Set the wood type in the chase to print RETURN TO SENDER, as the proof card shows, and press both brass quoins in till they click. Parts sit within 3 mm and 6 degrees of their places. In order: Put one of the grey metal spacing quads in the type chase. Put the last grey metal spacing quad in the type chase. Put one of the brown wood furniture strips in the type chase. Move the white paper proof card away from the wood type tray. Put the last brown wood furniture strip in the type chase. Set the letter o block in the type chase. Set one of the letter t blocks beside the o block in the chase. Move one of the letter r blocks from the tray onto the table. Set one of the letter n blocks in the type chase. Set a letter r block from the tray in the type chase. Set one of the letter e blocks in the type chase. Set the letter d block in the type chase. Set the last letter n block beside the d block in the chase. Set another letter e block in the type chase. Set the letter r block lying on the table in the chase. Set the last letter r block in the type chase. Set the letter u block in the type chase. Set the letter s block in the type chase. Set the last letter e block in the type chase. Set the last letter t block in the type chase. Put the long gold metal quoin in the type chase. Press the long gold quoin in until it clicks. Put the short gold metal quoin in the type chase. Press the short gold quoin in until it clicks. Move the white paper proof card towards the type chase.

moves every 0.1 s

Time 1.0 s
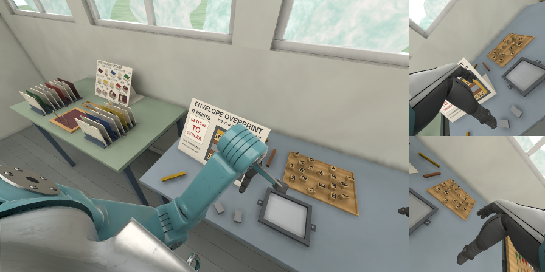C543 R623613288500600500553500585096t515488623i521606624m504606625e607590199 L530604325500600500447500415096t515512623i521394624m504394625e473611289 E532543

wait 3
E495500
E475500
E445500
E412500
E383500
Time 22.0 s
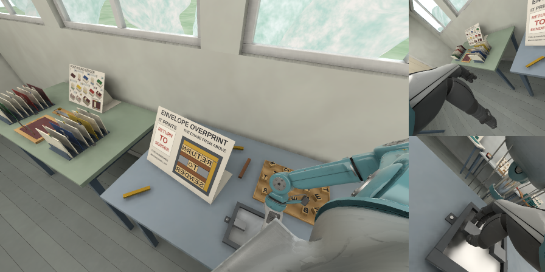C542 R552669302501600500454500411028t515525624i524568625m507568625e604569308 L380582273500600500554500416096t515512623i521394624m504394625e380580199 E467543

hold
R500497500t500499500i500502500
R500493500
R500486500
R500479500
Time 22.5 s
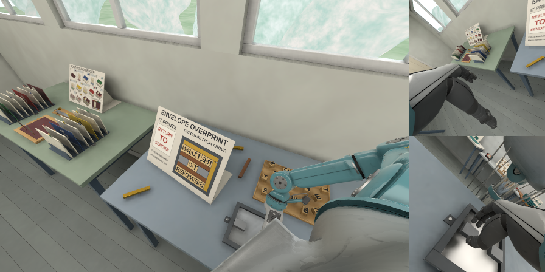C542 R552667302500600500454500411033t515523624i524571625m507570625e605567309 L380582273500600500554500416096t515512623i521394624m504394625e380580199 E467543

R500477511500506500500t501501500i499499500
R499480530500517500500t501506499i499497499m500498499
R498486547500527500500t500502500i500498500m500498500
R498491559500534500500t500502500i500499500m500499500
R499495565500537501500t500506499i500497500m499497500
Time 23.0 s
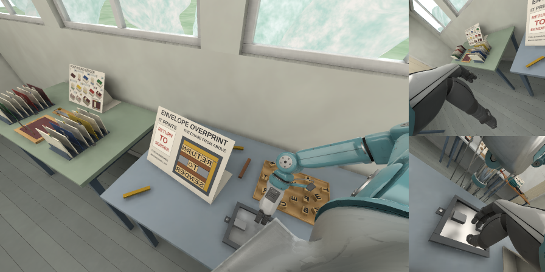C542 R552657320501600500427501432028t515526624i524569625m507569625e606558311 L380582273500600500554500416096t515512623i521394624m504394625e380580199 E467543

R498497567500538501500t500499500i500500501m499500500
R498499567501538500500t500504499i500497499m500497499
R498501567501538500500t500499501i500499500m500499501
R498504567501538500500t500503500i500497499m500498500
R498506566501539500500t501508498i499496499m500497499
